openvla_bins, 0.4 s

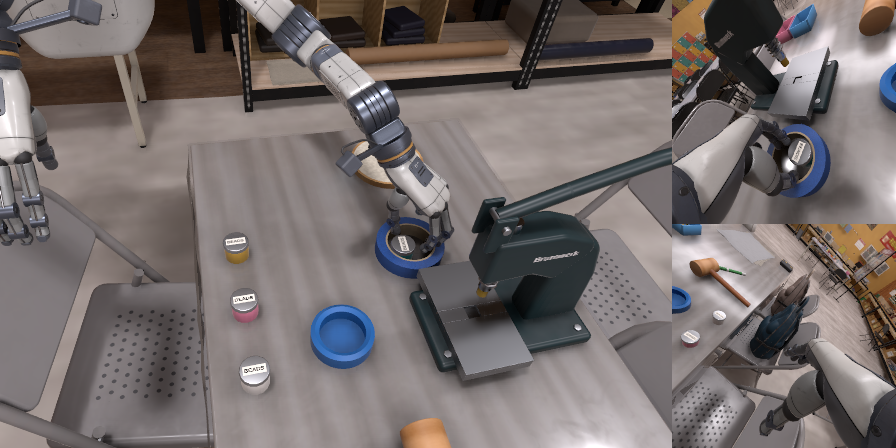R -333 -34 562, -7 68 73, 24 72 -65, 96, tips 15 -12 123, 21 106 124, 4 106 125, -13 107 122, -28 104 102. L 123 18 809, -6 68 73, -86 -41 31, 40, tips 15 -20 124, 24 -74 125, 6 -77 125, -10 -40 66, -22 -39 59. Camera 628, 7 -68 -73

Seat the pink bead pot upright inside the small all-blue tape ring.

128 128 128 128 128 128 255 128 128 128 128 128 128 128 128 128 128 128 128 128 128 128 109 106 87 119 126 132 111 128 127 128 128 128 128 128 131 128 128 128 128 128 128 128
